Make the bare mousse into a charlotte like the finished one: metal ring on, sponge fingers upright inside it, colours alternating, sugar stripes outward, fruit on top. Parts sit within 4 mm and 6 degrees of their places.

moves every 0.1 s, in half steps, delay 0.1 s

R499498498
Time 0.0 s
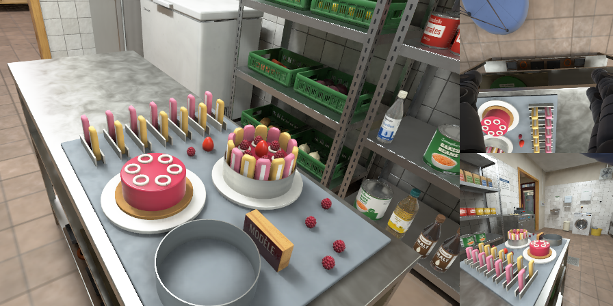C533 R388544360500600500450500586153t500408677i515590678m485590678e483446312

R515504493e513484485
R539512485e524452462
R569522475e536420435
R596530467500498500500e540400414
R614532461e555426410
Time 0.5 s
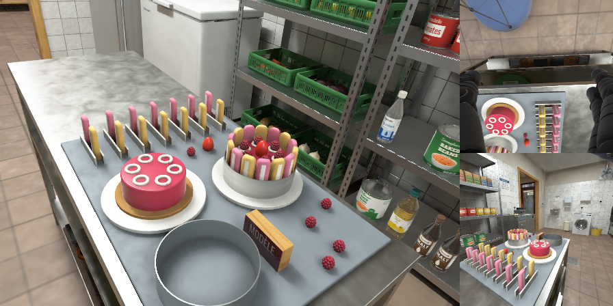C533 R403549356501600500449501586153t500408677i515590678m485590678e488430300

R618534460501496502500e577478419
R618536463e588512428
R616536464498498501500e585522430
R615536463500498500500e578524428
R611536464500498500500e571522425
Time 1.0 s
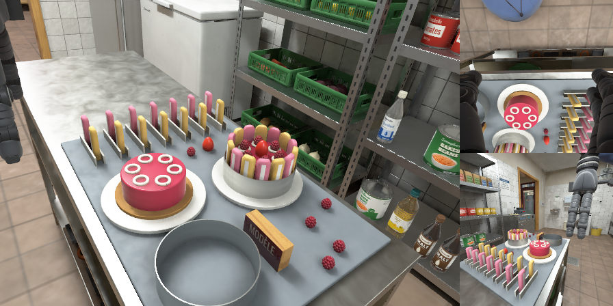C533 R436560345500600501447499585153t500408677i515590678m485590678e510430279

R611536464499496498500
R613536464
R615536466500498497500
R615536466e555524423
R612536465500498500500e547522424
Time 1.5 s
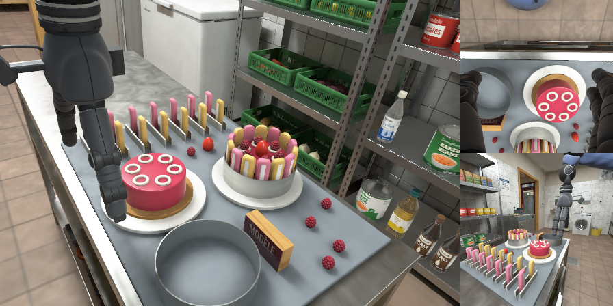C533 R469571334500600500444499583153t500408677i515590678m485590678e528437257

R612534465499496498500e544524426
R612534465e547538424
R609534468500498497500e546546425
R591530471e532534440
R563520480e518518461
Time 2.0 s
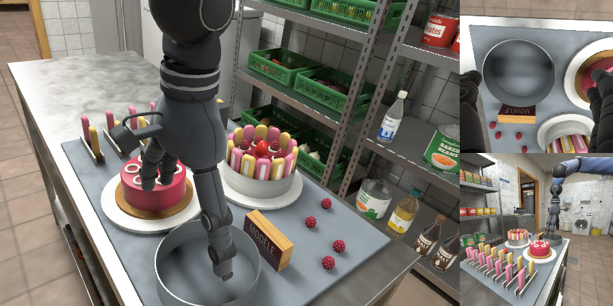C533 R499581325499600500442499581153t500408677i515590678m485590678e539446237

R533510490
hold
hold
R496498501500500500500
hold
